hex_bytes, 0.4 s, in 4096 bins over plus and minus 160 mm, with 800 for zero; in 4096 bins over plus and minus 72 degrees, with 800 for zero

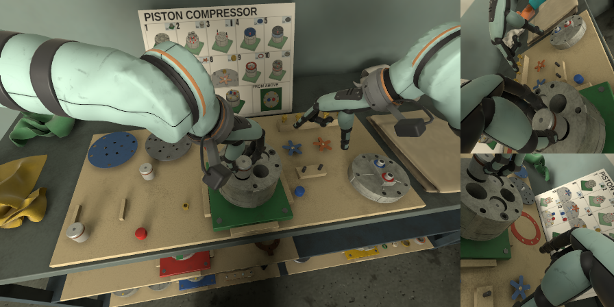R 181 308 297, 0 100 0, -81 0 58, 61, tips 13 -10 103, 13 89 104, 6 36 62. L 23 299 221, 0 100 0, -78 0 -63, 22, tips 13 -21 104, 19 -57 105, 4 -55 105. Base. Head -1 37. Camera 460, 0 78 63, 100 0 0

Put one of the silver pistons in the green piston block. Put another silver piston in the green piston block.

8008008008008008003E48008008008008008008008008008077FF87D800800800E8B800800800800800800800800800800800800800800
